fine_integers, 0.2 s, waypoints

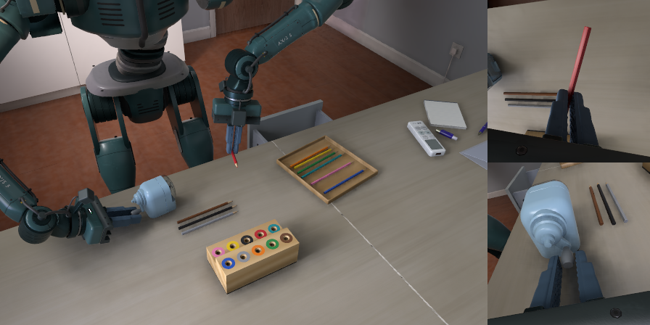R 408 -138 27, -16 89 -42, 99 17 -1, 18. L 365 133 110, 17 -20 -97, 26 95 -15, 5. Base. Camera 1124 -171 762, -70 31 -65, 40 92 0
40838,-13781,2749,-13689,-16117,-8649,1817,36475,13311,11005,3657,29091,-2575,516,0,0,0

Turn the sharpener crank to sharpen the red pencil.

40840,-13776,2760,-13829,-16082,-8657,1817,36812,8312,11518,9623,26795,-2209,99,-54,-1,-3
